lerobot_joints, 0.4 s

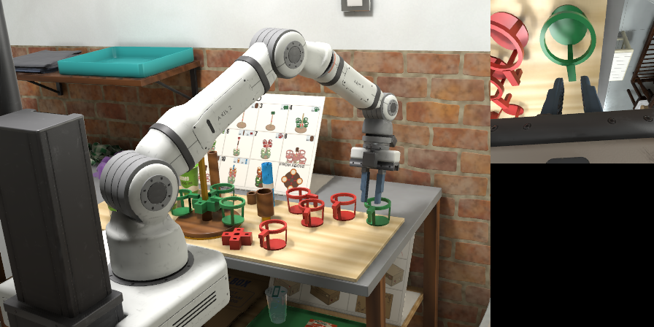R joints 17 58 68 -6 72 163, 642 -200 93, -31 -1 -95, 5 -100 0, 23. Torso joints 538. Camera -749 -794 714, 78 54 -32, 54 -84 -8
{"j1.pos": 16.9, "j2.pos": 57.6, "j3.pos": 68.1, "j4.pos": -6.1, "j5.pos": 71.6, "j6.pos": 163.2, "grip.pos": 21, "t1.pos": 538.0}

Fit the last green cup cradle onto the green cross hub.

{"j1.pos": 16.8, "j2.pos": 58.0, "j3.pos": 68.1, "j4.pos": -6.2, "j5.pos": 71.3, "j6.pos": 163.3, "grip.pos": 21, "t1.pos": 537.9}
